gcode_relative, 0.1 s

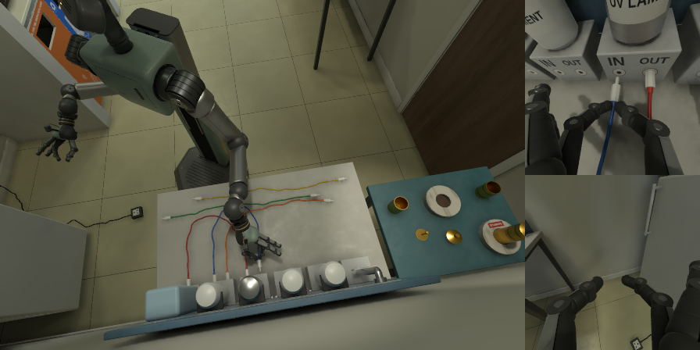R 438 -317 123, 88 32 -35, 34 -94 -1, 26, tips 0 -23 145, 23 102 129, 0 21 147, -23 103 129. L 443 669 51, 44 58 -68, 61 -75 -25, 2, tips 0 12 145, 23 -90 139, 0 -8 147, -23 -93 137. Base. Camera 515 786 1138, -34 -21 -92, -43 90 -5

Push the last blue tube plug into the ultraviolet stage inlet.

T1 G91 G1 X0.0 Y0.0 Z0.0 A0.0 B0.0 C0.0 S26.7
T2 G91 G1 X4.2 Y2.6 Z-0.2 A0.0 B0.0 C0.0 S0.0
